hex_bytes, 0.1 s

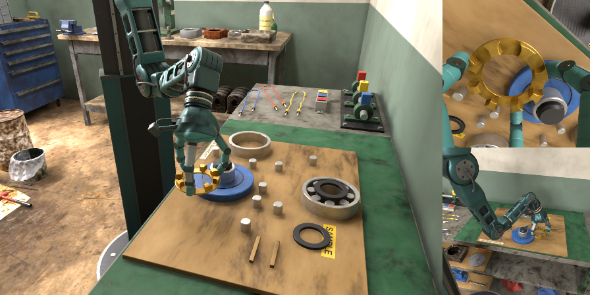R -54 402 661, 0 100 -1, 22 1 98, 94, tips 0 -71 154, 41 24 152, -41 24 153. Base. Camera 502, 0 46 89, 100 1 0

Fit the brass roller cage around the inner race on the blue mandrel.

7BC8CB7CB7FA801779763800800800800800800800800800800800800
